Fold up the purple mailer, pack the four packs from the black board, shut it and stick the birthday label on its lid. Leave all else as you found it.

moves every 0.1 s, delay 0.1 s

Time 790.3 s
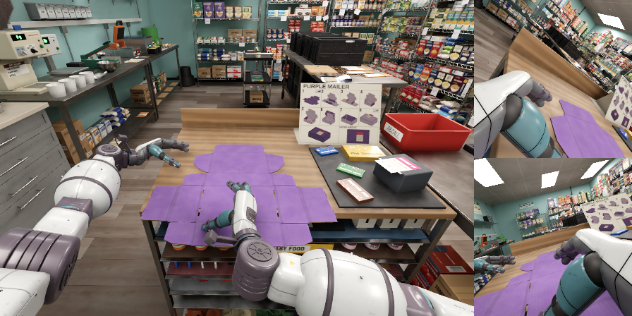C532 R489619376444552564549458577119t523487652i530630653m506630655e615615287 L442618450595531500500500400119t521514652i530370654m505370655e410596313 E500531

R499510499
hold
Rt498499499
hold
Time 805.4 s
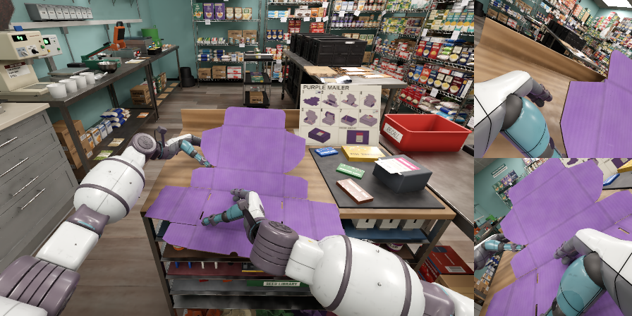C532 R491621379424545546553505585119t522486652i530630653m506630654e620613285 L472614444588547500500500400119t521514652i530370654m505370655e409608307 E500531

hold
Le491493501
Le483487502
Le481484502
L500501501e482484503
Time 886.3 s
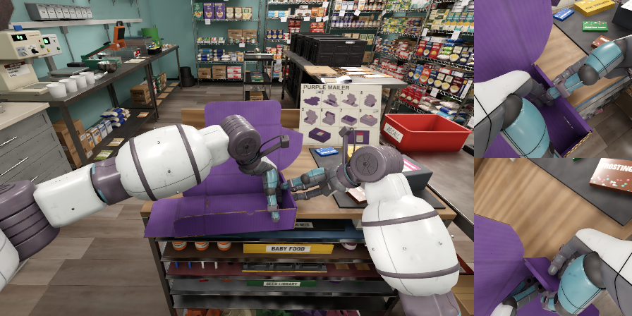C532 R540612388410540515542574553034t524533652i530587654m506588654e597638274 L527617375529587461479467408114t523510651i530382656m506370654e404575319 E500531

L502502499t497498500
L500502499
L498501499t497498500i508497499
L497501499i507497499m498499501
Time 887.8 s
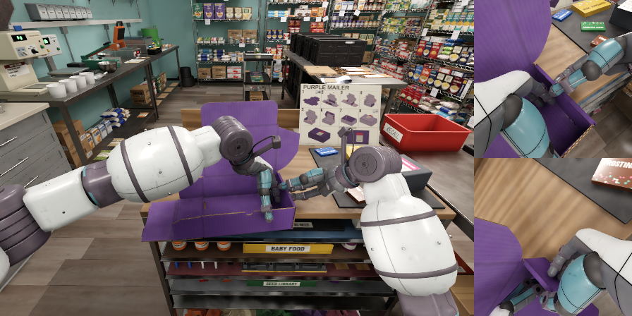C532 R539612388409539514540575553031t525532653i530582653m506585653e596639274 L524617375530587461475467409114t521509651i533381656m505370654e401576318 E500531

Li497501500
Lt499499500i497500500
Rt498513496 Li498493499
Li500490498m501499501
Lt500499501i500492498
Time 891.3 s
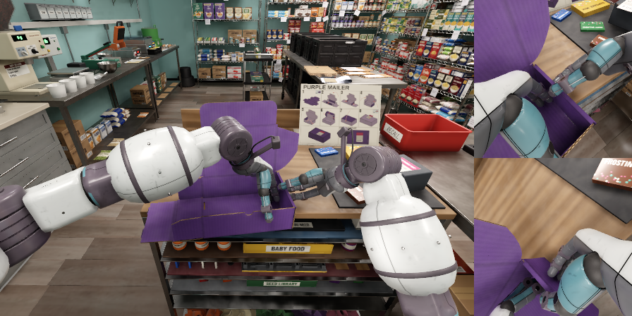C532 R539612388409539514540575553031t525532653i530582653m506584653e596639274 L524617375530587460475467409119t522510651i529372653m506370654e401576318 E500531

Lt498499500
Li501498499
Li502496498
hold
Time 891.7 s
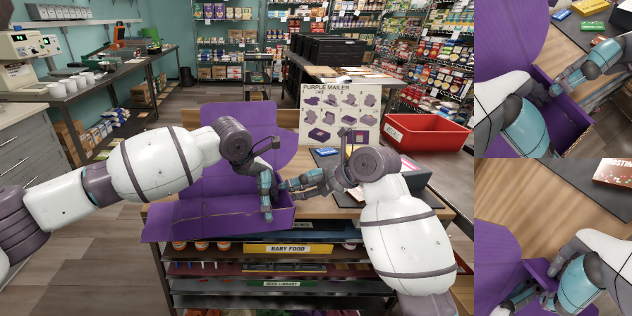C532 R539612388409539514540575553031t525532653i530582653m506584653e596639274 L524617375530587460475467409119t522510651i529372653m506370654e401576318 E500531

hold
Li502499500m500499501
Li502501501
Lt499498500i502503501
Li502504501m499499500
Li501505502
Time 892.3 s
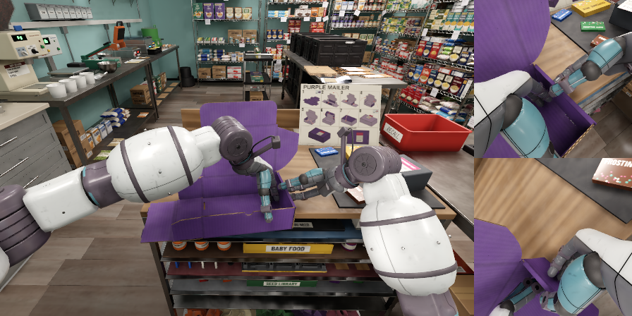C532 R539612388409539514540575553031t525532653i530582653m506584653e596639274 L524617375530587461475467409118t522510651i530373654m506370655e401576318 E500531

Li501505502
Li501505502
Lt500499501
Li500502500
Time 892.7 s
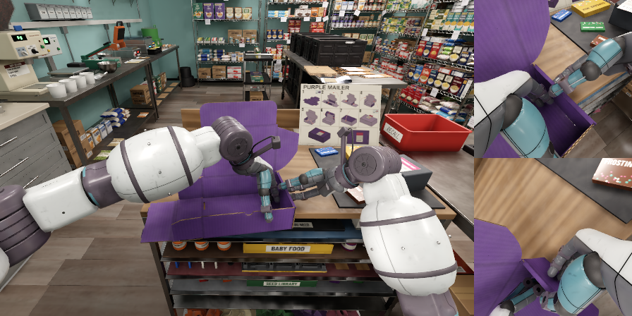C532 R539612388409539514540575553031t525532653i530582653m506584653e596639274 L524617375530587461475468409115t522510651i530379656m506370655e401576318 E500531

Li500500499
Li500498499m500498499
Li500492498
Li499494499
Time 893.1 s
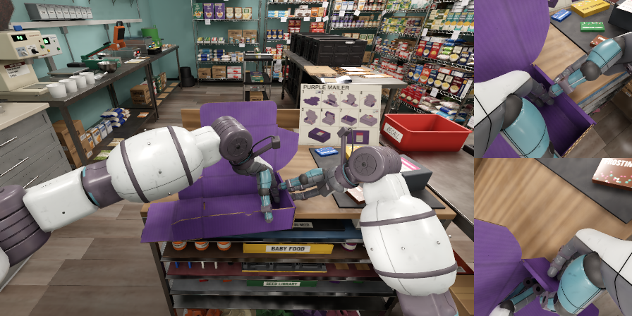C532 R539612388409539514540575553031t525532653i530582653m506584653e596639274 L524617375530587460475467409116t522511651i530379655m506370654e401576318 E500531

Lt499498500i500495499
Li500494498
Li501493498m500499500
hold
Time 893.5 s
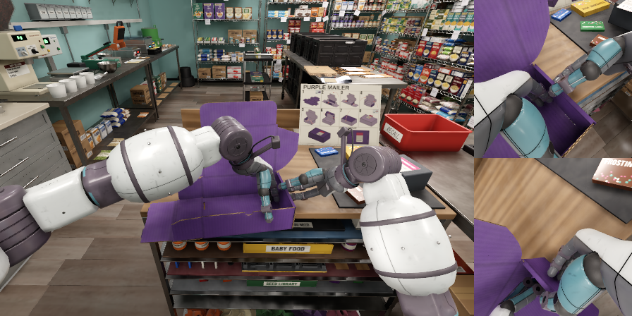C532 R539612388409539514540575553031t525532653i530582653m506585653e596639274 L524617375530587460475467409119t522510651i529371654m506369654e401576318 E500531

Li501495498
hold
Li502496498
Li502498499
Li502499499
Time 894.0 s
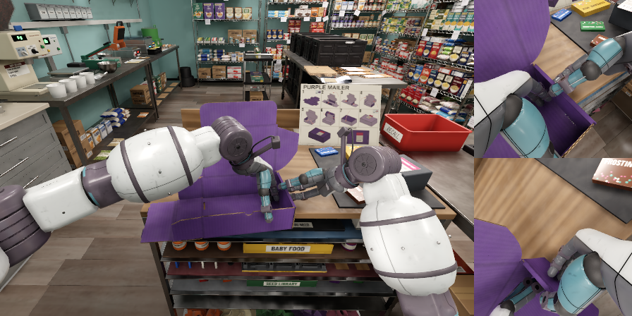C532 R539612388409539514540575553031t525532653i530582653m506584653e596639274 L524617375530587460475467409119t522510651i529370653m506369654e401576318 E500531

Li502501501m499499501
Li502503502
Li502506502
Li502507502
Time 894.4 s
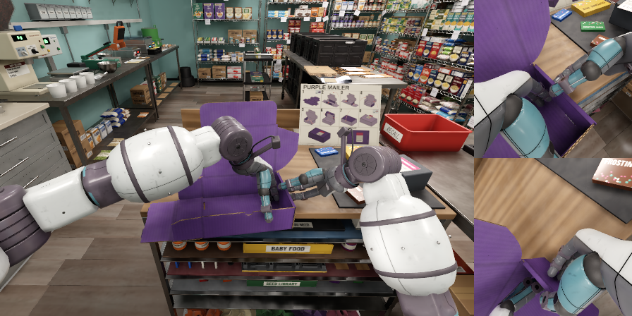C532 R539612388409539514540575553031t525532653i530582653m506584653e596639274 L524617375530587461475467409119t522511651i529371654m506370655e401576318 E500531

Li502506501
hold
Li501503501
Li500502501m500498499
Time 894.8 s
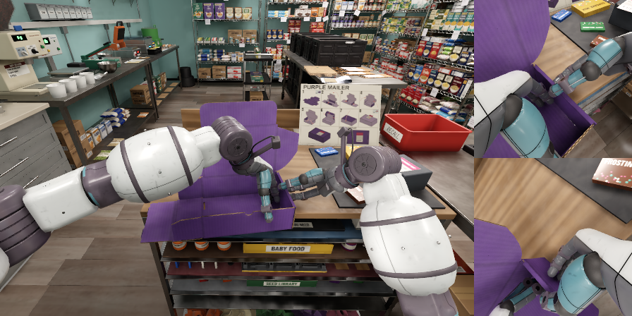C532 R539612388409539514540575553031t525532653i530582653m506584653e596639274 L524617375530587461475468409116t522510651i531379655m506370655e401576318 E500531

Li500503501
hold
Li499496499
Li499491498
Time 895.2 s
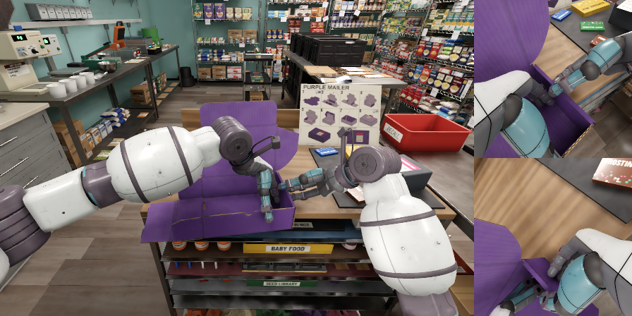C532 R539612388409539514540575553031t525532653i530582653m506584653e596639274 L524617375530587460475467409114t522510651i531381656m506370654e401576318 E500531

Li499490498
hold
Li501495498
R497504501499498501500
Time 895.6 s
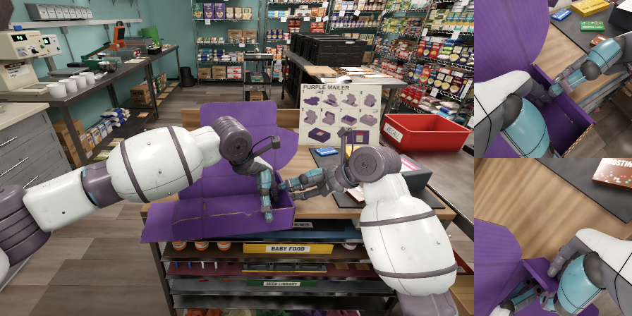C532 R539612388409539514540575553031t525532653i530582653m506584653e596639274 L524617375530587460475467409118t522510651i529373654m506369654e401576318 E500531

R498505503497497498500t497510498i500497500 Li501495498
R499507505494495495500 Li502494498
R500508506492494494500t497509498i500499500 L498501500i502493498
R500510507492494493500t497509498m500500501 L497500499
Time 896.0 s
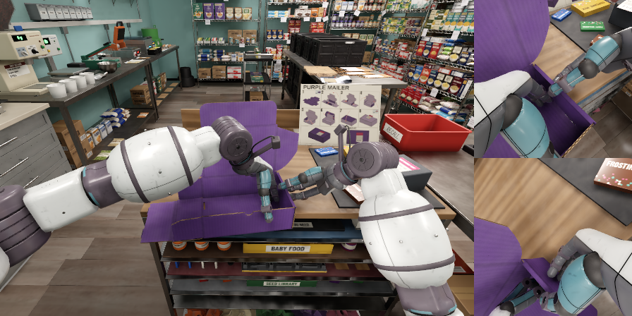C532 R539612389411544508542575551031t525530653i530579653m506583653e597634280 L524617375530587460475467409119t522510651i529372654m506369654e400576318 E500531

R500510508492494493500t497508499i500503501m500501501e513479518 L497499499i501495498
R501509508493494494500t497506499i500505502e519476517 L497499499t500502500m500501500e496496499
R502507505495496496500t497505500i500505502m499501501e513484509 L497498499t500504501i500501501
L497498499t500504500i499504501
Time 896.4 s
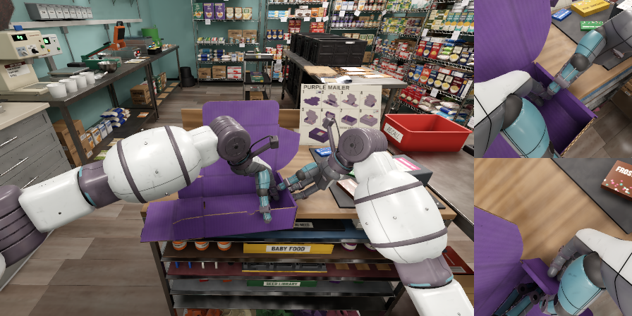C532 R539615390415553496545576546038t523525654i530583654m506584654e603626286 L522616373530587460474467409119t522511651i531366652m506369654e399575317 E500531

R501504501t498507499m500501500 L498499499
Rt498509499
Rt498511498 Li500497499
Rt498511498 L500501501
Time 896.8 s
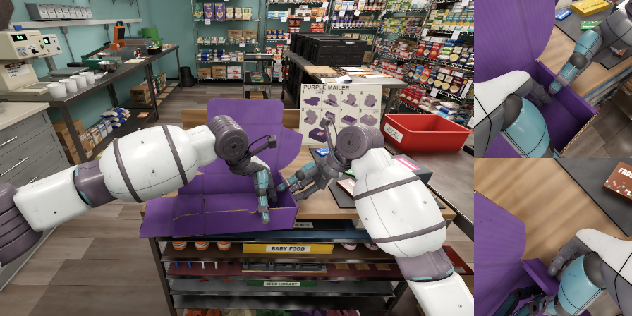C532 R540615390415553495545577546039t522525654i530585655m506585654e603625286 L522616373530587460474467409119t522514651i530375655m506369654e398575317 E500531

Rt498511498
Rt498511498
Rt499506499i500496499 Lt499500500
Rt500507499i500494499m500498500
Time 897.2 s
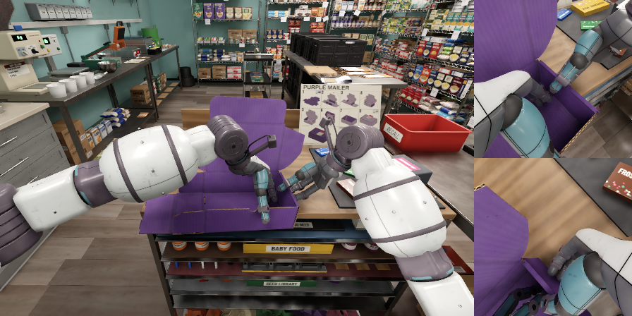C532 R540615390415553495545577546037t522528653i530586655m506585654e603625287 L522616373530587460474467409119t522514651i530373654m506369654e398575317 E500531

hold
Rt499509499i500494499 Lt499499500
Ri500495499 L500500499
Rt499508499i500497499
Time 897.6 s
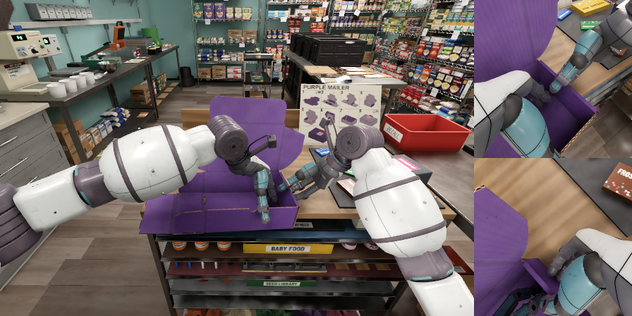C532 R540615390416553495546576546036t523527654i530583655m506583654e603625286 L521615373530587460474467409119t522514651i530373654m506369654e398575317 E500531

Rt499507499m500501500 L500500500t499498499
Rt499505499i500498500 Lt500500501
hold
Ri500499500
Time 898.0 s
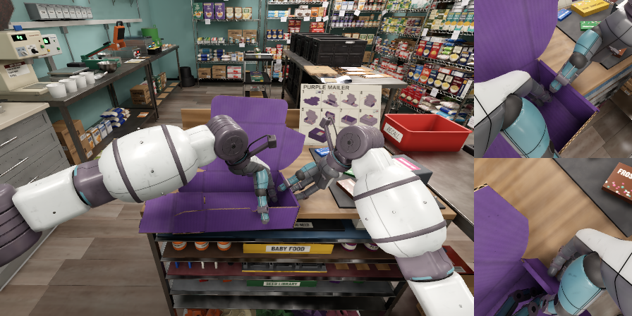C532 R540615390416553495546576546036t523527653i530583655m506584654e603625286 L521615372530587460474467409119t521515651i530373654m506369654e398575316 E500531

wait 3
Lt500497501
hold
Lt500496501
hold
R499496501e506495502 L501501502497500501500
R498489502e514487505 L501501503495500501500
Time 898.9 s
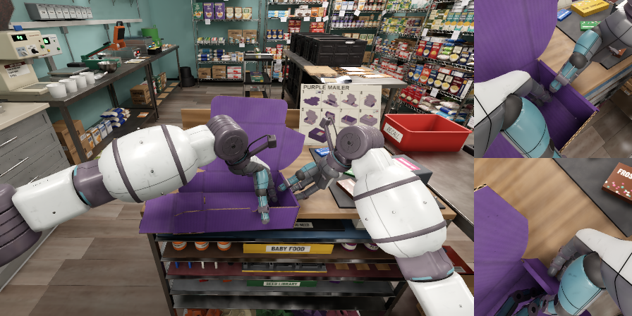C532 R540615390416553495546576546036t523527653i530584655m506584654e604625287 L521615372530586460474466409119t522514652i530373654m506369654e399575317 E500531

R501484504e519481506 L500501504494500502500
R504484504t499503500i500496499m500499500e520479506 L499501503493500502500t499500500
R504489506t500500501i500502500m500501500e514483506 L500501501495500501500
R503495509 L500503500t500501500
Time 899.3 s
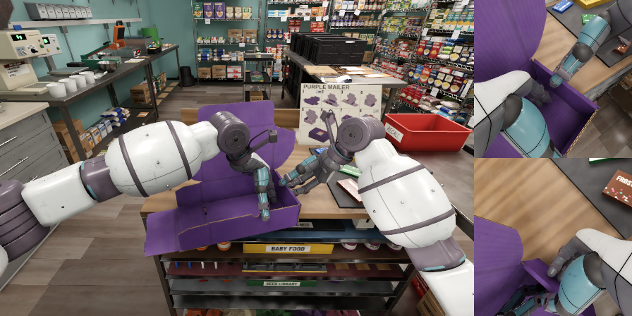C532 R540609392416553495546576546030t521532653i530582654m506584654e611616289 L521615373528583452475458413119t521512652i530373654m506369654e401574318 E500531

R501498508t500499500 L500505500t500501500
Lm500500501
R500500501
Lm499499501
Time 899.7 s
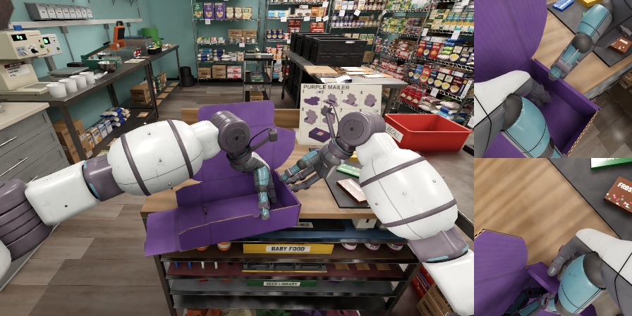C532 R541608394415553495545577546034t522531653i530585655m506585654e611615291 L521615374528583452475458413119t521514652i530373654m507371654e402574318 E500531

L500500500500500500500
R500501500 Lm498499500
Lm498498500
Lm499499500
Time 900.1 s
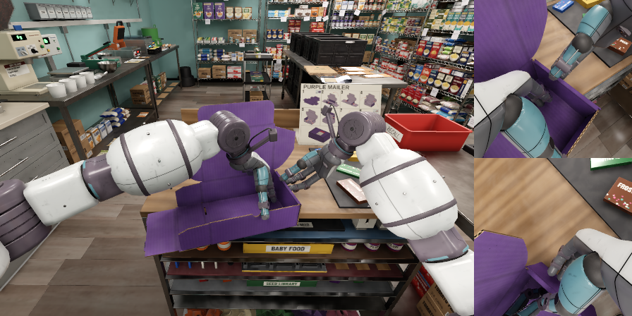C532 R541608394415553495545577546034t522531653i530585655m506585654e611615290 L521615374528584453475459412119t521514652i530373654m506370655e401574318 E500531

L500501500
R500500501 L500503500499500500500
R501500501 L500507499498500501500
R501499501 L500508498
R501500501 Lm499498500
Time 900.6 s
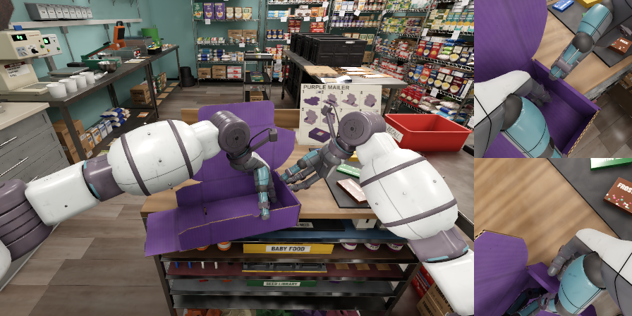C532 R541608394415553495545577546034t522531653i530585655m506585654e611615291 L521615374528584453476459412119t522514652i530373654m506370654e402574319 E500531

hold
hold
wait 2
R500499499
Lm498497500
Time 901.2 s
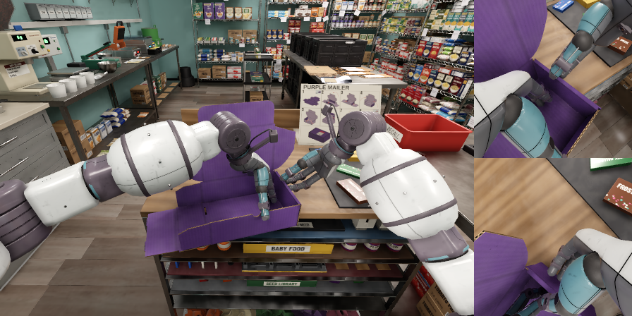C532 R541607394415553495545577546034t522531653i530585655m506585654e611615291 L521616374528584453476459412119t522514652i530373654m507370654e401574318 E500531

hold
R500500500
Lm497497501
hold
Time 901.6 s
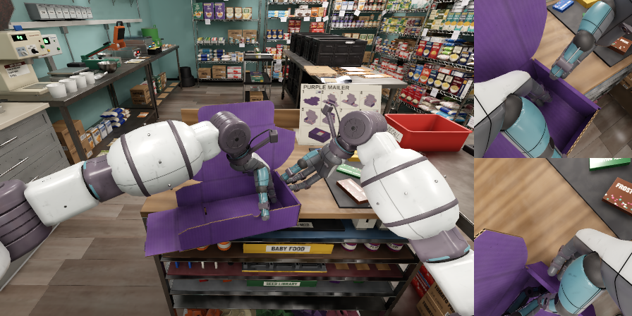C532 R541607394415553495545577546034t522531653i530585655m506585654e611615291 L521616374528584453476459412119t522514652i530373654m506370654e401574318 E500531

R501503502
R503507503
R503509503
R502509502 Lt499499500
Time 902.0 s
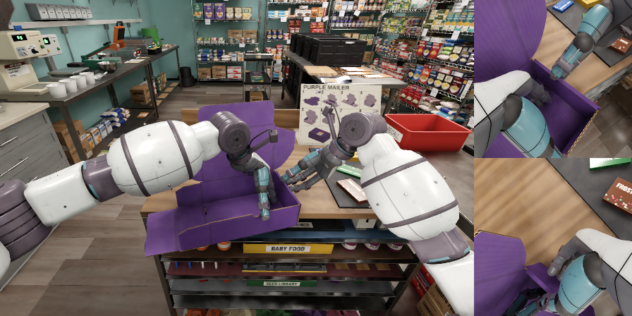C532 R542609394415553495545577546034t522531653i530585655m506585654e611616290 L521615374528584454476459412119t522514652i530373654m506370655e401574318 E500531

R500508501
R500508501 Lm497496500
R500508501
R500510501
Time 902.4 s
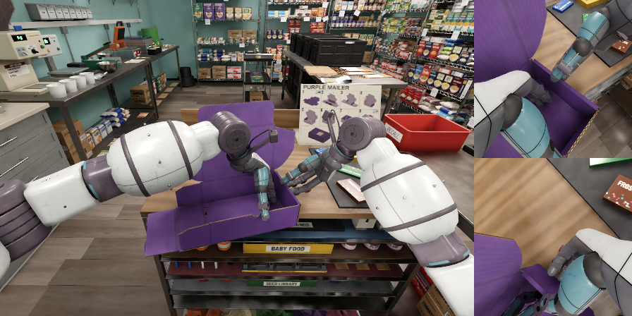C532 R542611394415553495545577546037t523528654i530585655m506585654e611617289 L521615374528584454476460412119t521514652i530373654m506370655e401574319 E500531

R499510501t498504500
Lt500499500
Rt496509499 L500508500
Rt495510498
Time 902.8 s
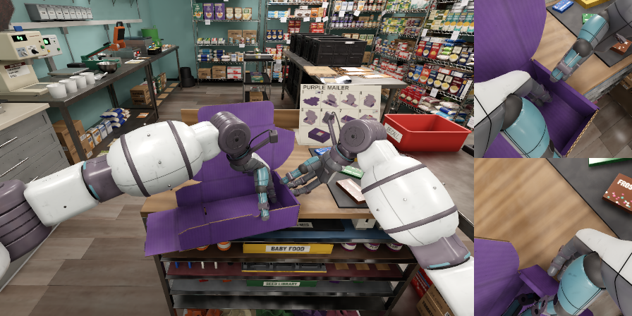C532 R542612395415552495544577546040t524524654i530585655m506585654e611617289 L521616374528584454476460412119t521513652i530373654m505370654e401574319 E500531

Rt495512498
R497507501t494512498
Rt494513498
Rt494514498 Lt500499500
Rt494515497 Lt500498500m498496500
Rt494515497 Lt500497500
Rt494516497 Lt500496501
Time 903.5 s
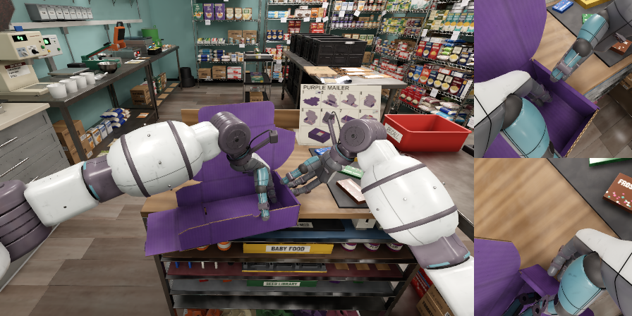C532 R542612395415552495544577546038t523527654i530585655m506585654e611617289 L521616374528584454476460412119t522512651i530373654m506369654e401574319 E500531

Rt494516497 Lt500496501
Rt493517497 Lt500496501m498497500
Rt493517497
Rt493518496
hold
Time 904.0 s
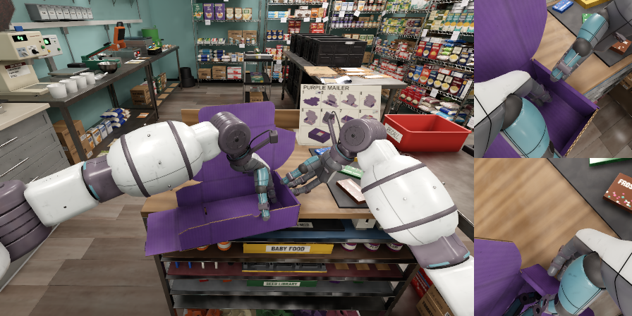C532 R542612395415552495544577546037t522528654i530585655m506585654e611617290 L521616374528584454476460412119t522510652i530373654m506369654e401574319 E500531

Rt493518496
Rt493518496 Lm498498501
Rt493519495
hold
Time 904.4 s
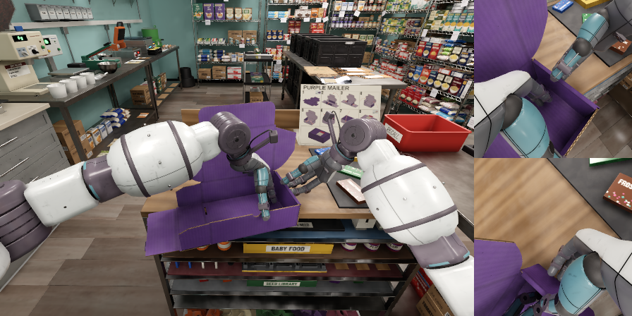C532 R542612395415552495544577546036t522529654i530585655m506585654e611617290 L521615374528584454476460412119t522510652i530373654m506369655e401574319 E500531

Rt493519495 Lm498498500
Rt493519495 Lm498499500
Rt493519495
hold
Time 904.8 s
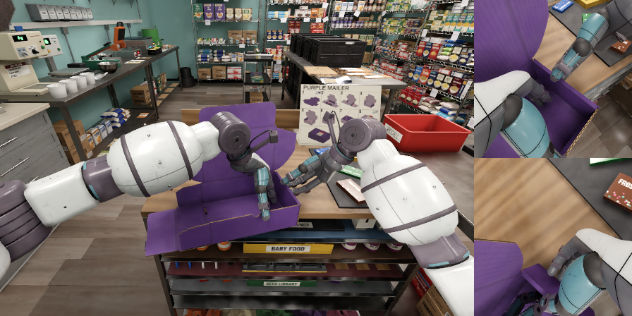C532 R542611395415552495544577546035t522530653i530585655m506585654e611617290 L521616374528584454475460412119t522509652i530373654m506369654e401574319 E500531

Rt493520495
hold
Lt500497501m498500501
hold
hold
Rt493520495 Lt499498500
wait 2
Rt493521495
Lt500498500m498500500
hold
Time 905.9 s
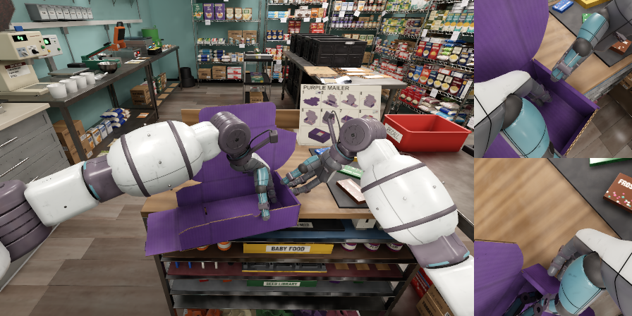C532 R542611395415552495544577546034t521530653i530585655m506585654e611617290 L521615374528584454476460412118t522509652i530373654m506369654e402574319 E500531

Lt500498501m498501501
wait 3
Lt499498500
hold
Rt493521494 Lm498501501
hold
hold
Lt500497500
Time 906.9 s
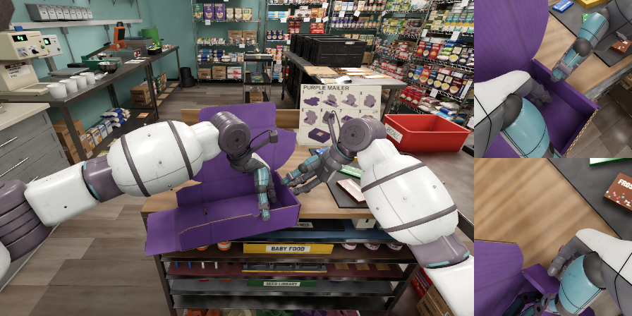C532 R542611395415552495544577546034t521531653i530585655m506585654e611617290 L522615374528584454476460412118t522510652i530373654m506369655e402574319 E500531

Rt494520494
Lt499498501m498502501
Lt499500500
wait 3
Rt494520495
hold
Lm498502500
hold
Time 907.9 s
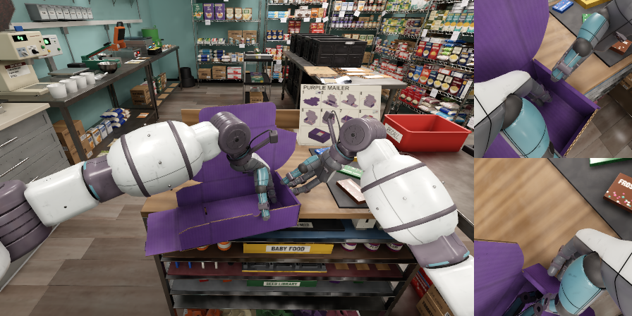C532 R542611395415552495544577546034t521530653i530585655m506585654e611617290 L522616374528584454475460412118t522509652i530373654m506369654e401574319 E500531

hold
hold
Lm498502501
hold
hold
Lm498502502
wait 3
Rt494521495
hold
hold
R500509501 L501500496
R501508501 L500493492497500500500
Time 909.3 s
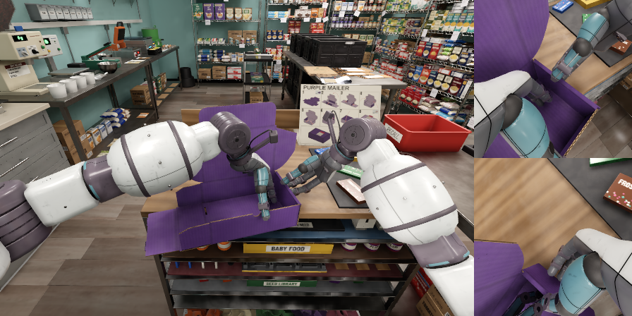C532 R542611395415552495544577546034t521531653i530585655m506585654e611617290 L521615374528584454476460412118t522509652i530372654m506369655e401574319 E500531

R501508501 L487492488503498500500t500502500
L472495484509497501500t500504500m501499499
R499508500t495520495 L465500484512496500500t500504500e457498477
L466503489512496500500t500503500m502499499e459499476
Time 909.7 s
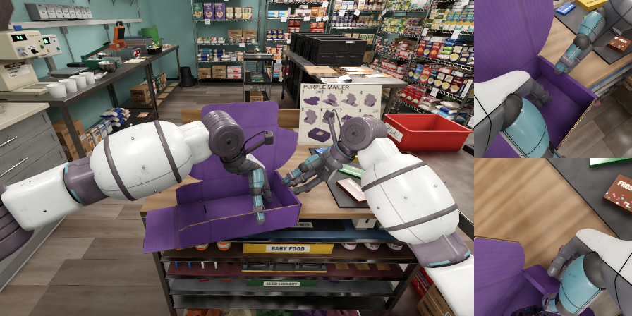C532 R542611395415552495544577546033t520532653i530585655m506585654e611617289 L514613367528588462479467408119t521512652i530372654m505371655e388573312 E500531

Rt495518495 L468508494511497500500e465501476
L473511499509498501500
Rt496517495 L481508508505499501500
L489504515
